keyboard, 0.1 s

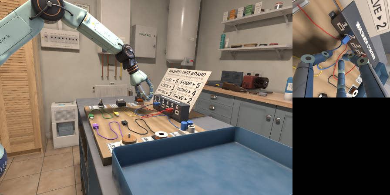R 18 178 846, 50 86 6, 63 -32 -70, 22, tips 0 -34 147, 10 6 147, -10 6 147. Base. Camera 1116, 1 21 98, 100 -5 0

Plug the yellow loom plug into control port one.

> a10 s3 k5 q4 j1
